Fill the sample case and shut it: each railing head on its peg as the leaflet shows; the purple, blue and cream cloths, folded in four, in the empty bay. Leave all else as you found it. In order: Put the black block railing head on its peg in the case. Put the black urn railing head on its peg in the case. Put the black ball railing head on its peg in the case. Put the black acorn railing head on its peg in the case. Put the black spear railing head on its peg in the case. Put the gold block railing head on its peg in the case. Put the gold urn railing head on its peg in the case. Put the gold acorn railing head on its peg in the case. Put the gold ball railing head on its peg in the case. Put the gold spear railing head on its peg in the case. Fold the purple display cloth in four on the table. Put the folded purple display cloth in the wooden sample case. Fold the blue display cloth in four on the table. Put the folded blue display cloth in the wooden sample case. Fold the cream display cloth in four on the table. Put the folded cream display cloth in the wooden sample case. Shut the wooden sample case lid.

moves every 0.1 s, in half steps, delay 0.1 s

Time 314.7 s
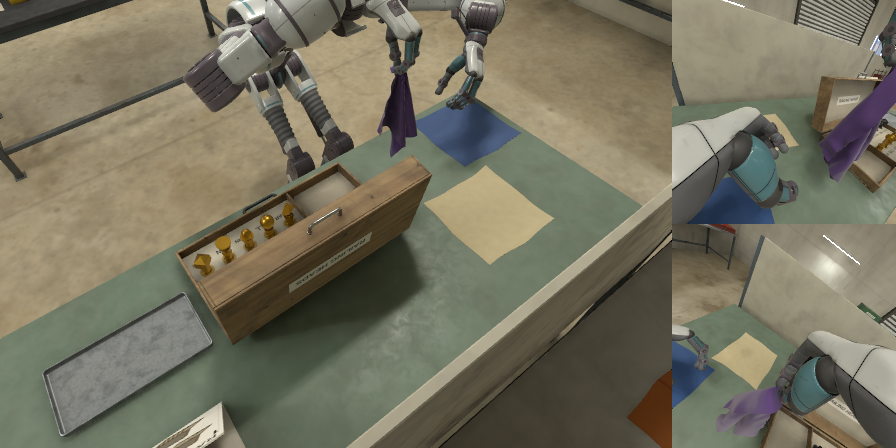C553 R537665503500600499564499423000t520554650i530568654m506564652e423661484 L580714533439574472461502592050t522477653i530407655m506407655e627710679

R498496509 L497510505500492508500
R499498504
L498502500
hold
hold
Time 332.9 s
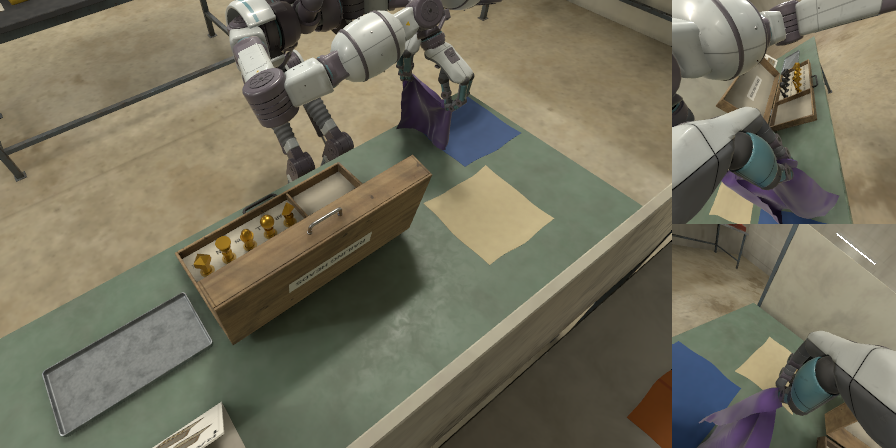C553 R575703509500600499566499425000t520554650i530568654m506564652e454676485 L549704545505600498547500588000t521453654i531436655m506441654e628689650

R461554472 L461554472
R458554471e445530486 L458554471
R458554471e446528488 L458554471e494518458
R458554471e446530490 L459554473e495518462
R459554473e447532492 L459554473e492522457
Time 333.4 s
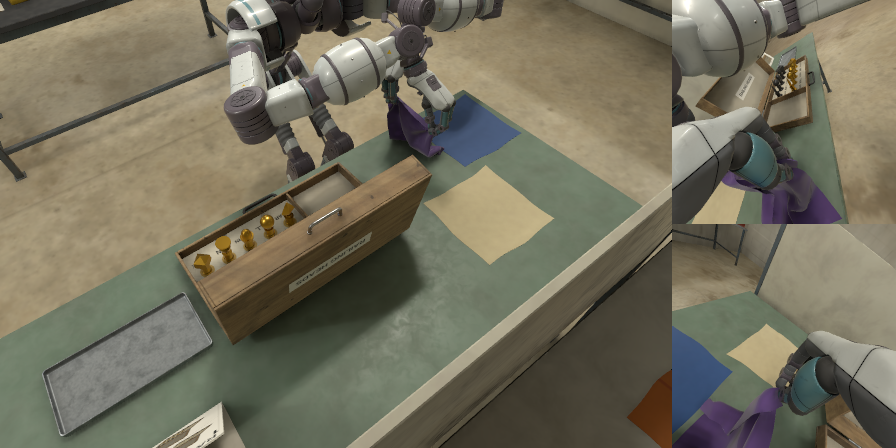C553 R565718501500600500566499425000t520554650i530568654m506564652e440686480 L538718538505600498547499588000t521453654i531436655m506441654e627695638

R461554472e447532494 L459554473e492526455
R460554470e448532496 L461552472e490524455
R458554471e446534496 L459554473
R459554473e446530498 L459554473
R461554472e447528500 L459554473
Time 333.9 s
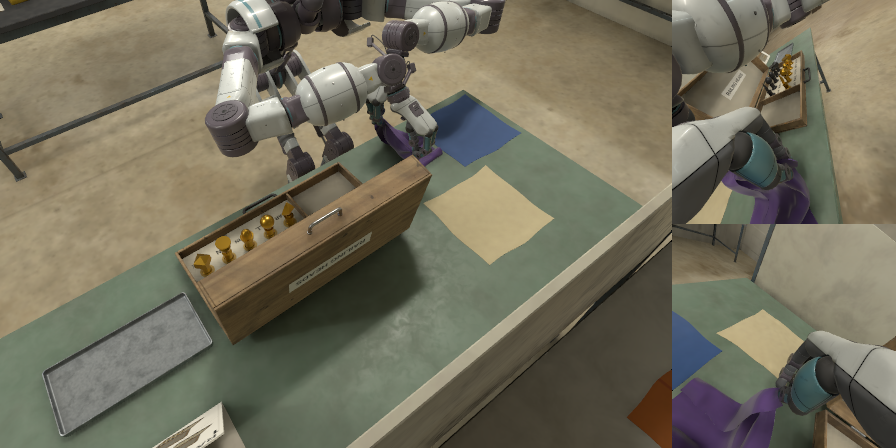C553 R554733493500600499566499425000t520554650i530568654m506564652e426694478 L527733530505600498547499588000t521453654i531436655m506441654e624701625

R461554472e449528502 L461552472
R461552472e451528503 L461552472
R463548474e449524504 L463550474
R467542475500498500500 L466542477
R470538478 L471536480
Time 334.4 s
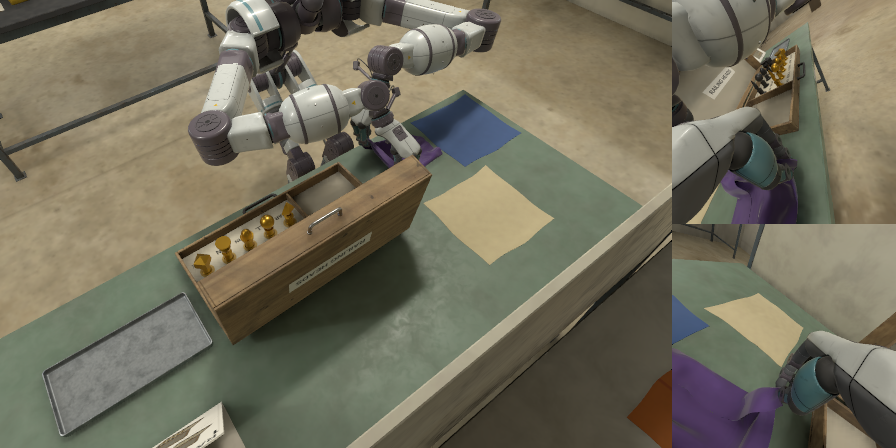C553 R543747486500600500566499425000t520554650i530568654m506564652e412702479 L517747522505600498547499588000t521453654i531436655m506441654e619709613

R473534482 L474532484
R478528485 L478526485
R483522488 L483522488
R486516491 L488516491
R490510494 L490512494
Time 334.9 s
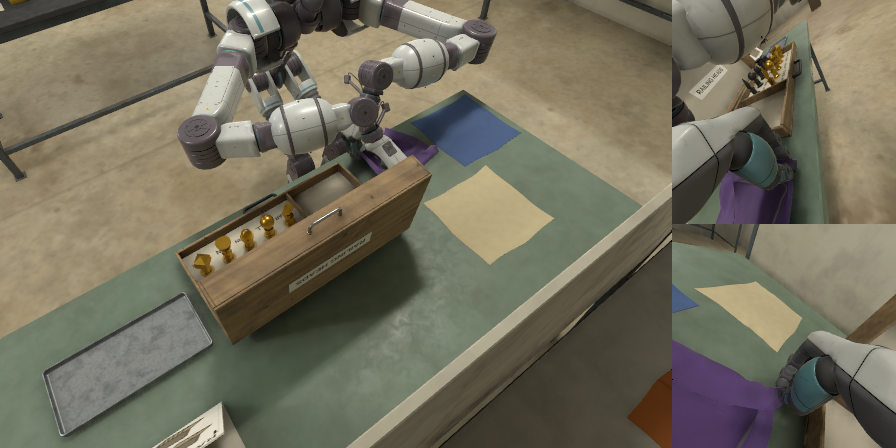C553 R536755481500600500567500426000t520554650i530568654m506564652e404706480 L510755517505600498547499588000t521453654i531436655m506441654e615714605

R495504497
hold
L500500500499500502500
L500500500
hold
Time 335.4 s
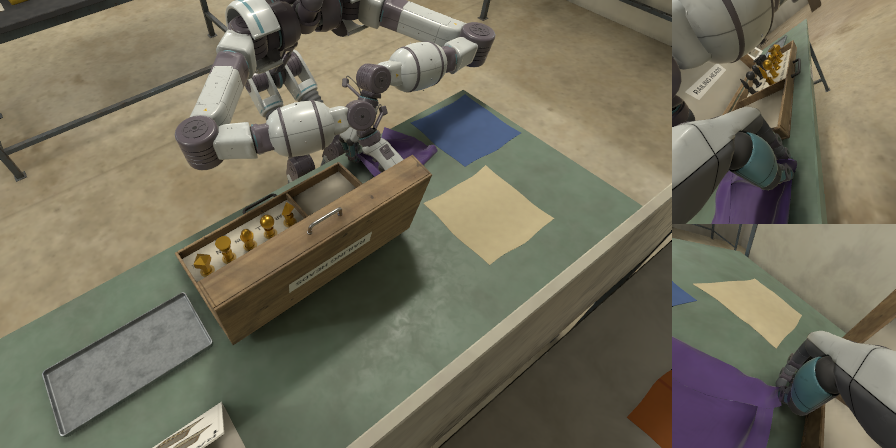C553 R535757480500600500567500426000t520554650i530568654m506564652e402707480 L509757517505600497547500588000t522453654i531436655m506441654e614716604

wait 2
Rt504512495i499488495m500500499 L500498500t502476490i498516493m500503497
R500496500t502494501i500504500m500508501 L500496500t501496497i499495501m499488501
Rt502477503i500516501m499524503 Lt500519500i499477501m500474502
Rt502467503i500523501m499530503 Lt500528501i500472500m500469502
Rt500470502i500520501m500522501 Lt500529501i500476499m501479500
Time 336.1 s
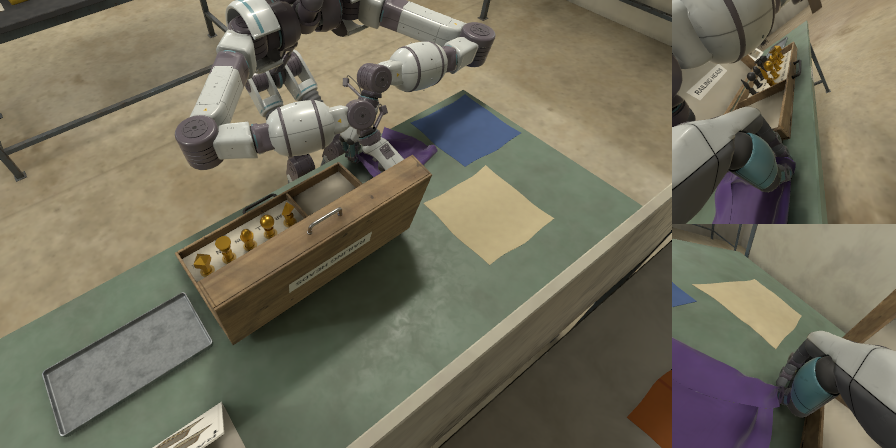C553 R535756480500600500567500426004t521548651i530572654m506573653e402706480 L509756517504600497547501588003t521453652i530430656m505430654e614716604

Rt500484500i500515500m500512500 Lt500515500i500485498m500486499
Lm500492499
Rt500499500
Li500499500
hold
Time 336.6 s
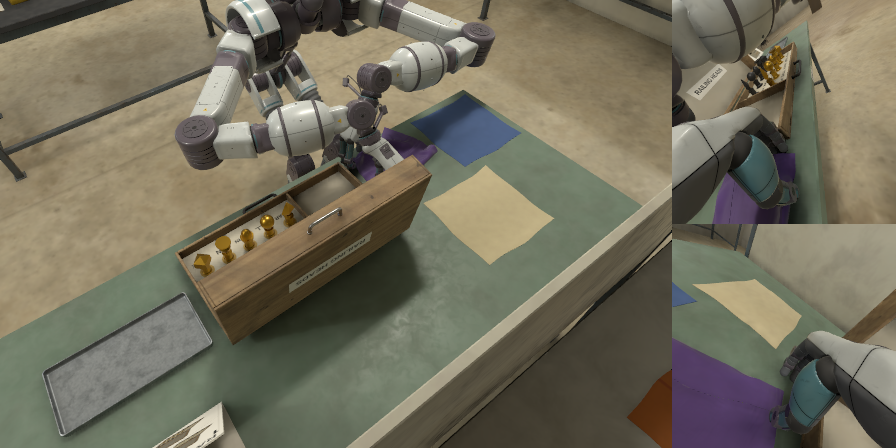C553 R535756480500600500567500426056t521520653i530596655m506596655e402707480 L509757517504600497547500588057t521481654i530404655m506404654e614716604

L500498500
R500498500 L500488500t500499500
R500494500 L500476500
R500488500 L500462500e501470494
R500486500e502488500 L502452501502498500500
R500482500e502484500 L516446507502490500500
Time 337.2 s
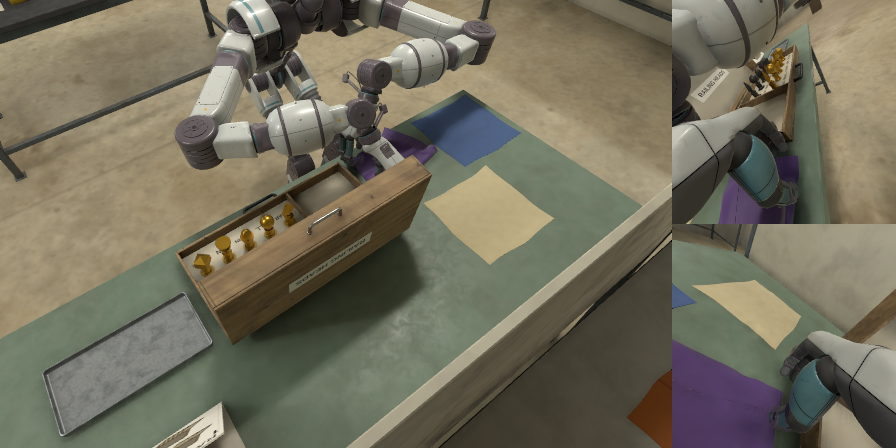C553 R535755480500600500567500426056t521519653i530596655m506596655e402706480 L509752517504600497547501588056t521480654i530404655m506404654e614712604

R500480500 L531446511500482500500
R500478500 L547464518500474502500
R500474500 L554484520500470502500
R500472502 L556496522500468502500
R499470502 L556498522500466502500
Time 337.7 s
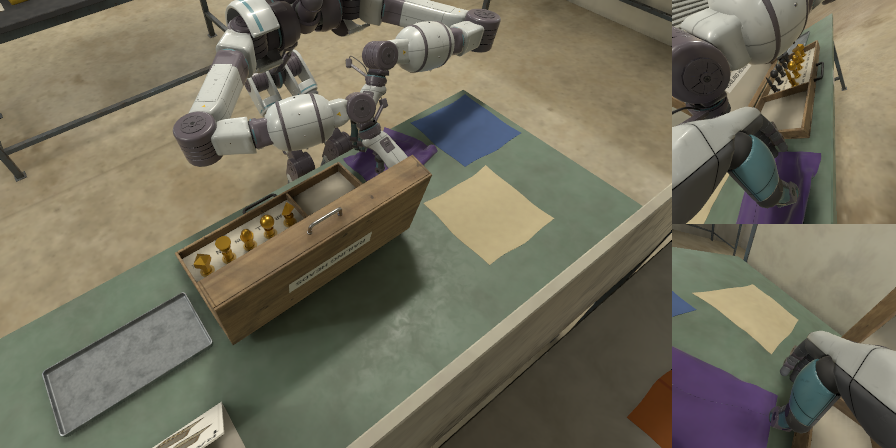C553 R535749480500600499567499426056t521519653i530596655m506596655e402703480 L518741520503600498530501595056t521480654i530404655m506404654e618706610

R497468507500498500500 L556498522500466502500e519492545
R495470513500496500500 L554496522500468502500e516488542
R491478523500492500500 L554496522502468500500
R488486527500490500500e486488503 L556498520502468501500
R487494532500488500500 L555498518500468502500
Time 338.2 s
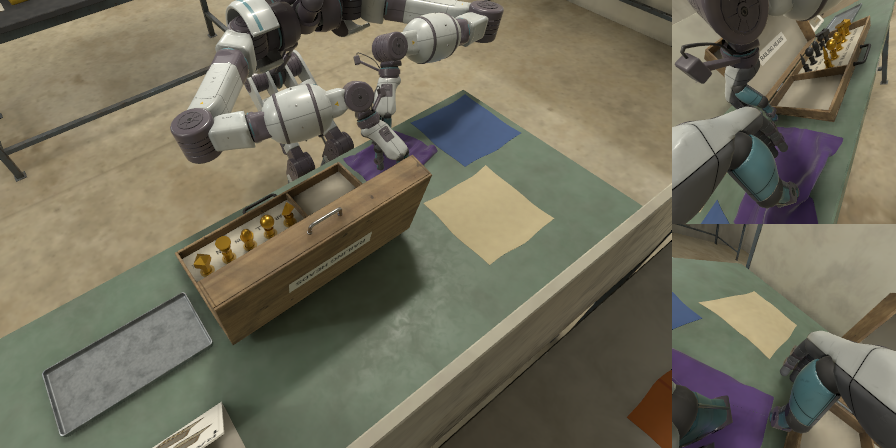C553 R534742483500600499569499428056t521519653i530596655m506596655e401700480 L533740527501600499500501600056t521480654i530404655m506404654e623704623

R487502534500488502500 L554498520500468500500
R486506530502488501500 L549502517500468500500
R487506525502488500500 L546504512500468500500
R487508524500490500500 L543508508502466500500
R489510523500490500500 L541510507502466500500e501494506
